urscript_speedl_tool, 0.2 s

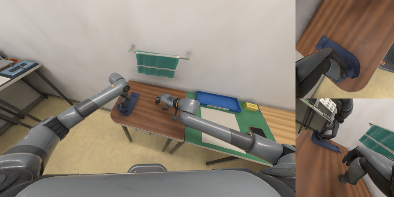R 89 550 377, -20 95 24, -64 -31 70, 39, tips 17 19 124, 26 75 125, 6 75 125, -15 75 121. L -179 591 387, -35 79 -50, -50 -61 -62, 0, tips 11 -39 123, 24 -51 125, 6 -59 124, -13 -51 121. Base. Head -2 52. Camera 1443, 0 78 62, 100 0 0

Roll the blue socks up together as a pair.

speedl(in_tool([0.000, 0.000, 0.000, 0.00, 0.00, 0.00]), a=5) # right
rq_move(151) # right
set_thumb([0.000, 0.000, 0.000]) # right
set_index([0.000, 0.000, 0.000]) # right
set_middle([0.000, 0.000, 0.000]) # right
set_ring([0.000, 0.000, 0.000]) # right
speedl(in_tool([-0.003, 0.007, -0.007, -0.63, 0.21, -0.26]), a=5) # left
rq_move(255) # left
set_thumb([0.000, 0.000, 0.000]) # left
set_index([0.000, 0.000, 0.000]) # left
set_middle([0.000, 0.000, 0.000]) # left
set_ring([0.000, 0.000, 0.000]) # left
set_base([0.000, 0.000, 0.00])
set_head([0.00, 0.00])
